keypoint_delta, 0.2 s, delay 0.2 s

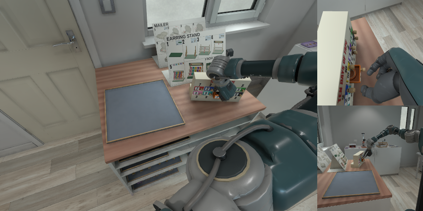R 304 477 524, -7 83 55, 88 31 -35, 13, tips 15 27 125, 16 66 126, 6 44 74, -10 40 66, -21 39 60. Base. Head -50 48. Camera 1421, 0 74 67, 100 0 0

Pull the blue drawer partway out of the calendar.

R480513509509501504525489515t500500500i500500500m500500500r500500500l500500499 B500500500
